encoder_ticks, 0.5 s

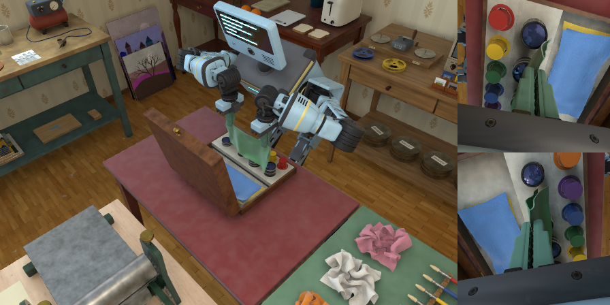R joints 150 3 -84 88 113 -97 -1, 434 66 180, 1 1 -100, -100 2 -1, 2. L joints 146 55 -80 116 113 -109 -24, 431 255 180, 1 0 -100, 100 0 1, 2. Torso joints 261. Base. Camera 1249 978 1126, -49 -56 -67, -73 68 -4
3753,2079,1091,3044,3336,946,2032,2,3713,2670,1143,3365,3335,813,1772,2,261,0,0,2048

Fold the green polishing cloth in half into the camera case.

3701,2068,1052,2968,3280,965,1951,4,3650,2639,1117,3293,3247,848,1706,2,261,0,0,2048
